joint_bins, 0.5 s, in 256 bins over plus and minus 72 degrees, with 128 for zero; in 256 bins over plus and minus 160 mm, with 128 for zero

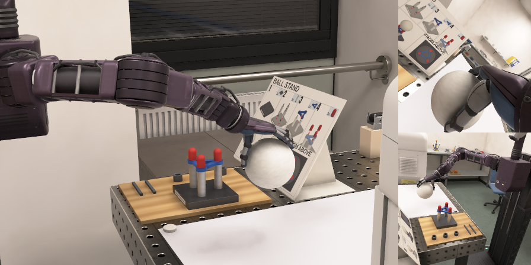R joints 98 55 -116 103 35 -42 77, 599 -223 180, 27 1 -96, 96 6 27, 81, tips 13 -20 98, 18 100 99, 4 101 99, -11 97 98, -24 90 84. Torso joints 688. Base. Camera 38 -1380 596, 31 91 -27, 94 -33 -3

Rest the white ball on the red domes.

136 115 133 150 136 108 135 255 128 128 128 128 128 128 128 128 128 128 128 128 128 128 128 128 128 128 128
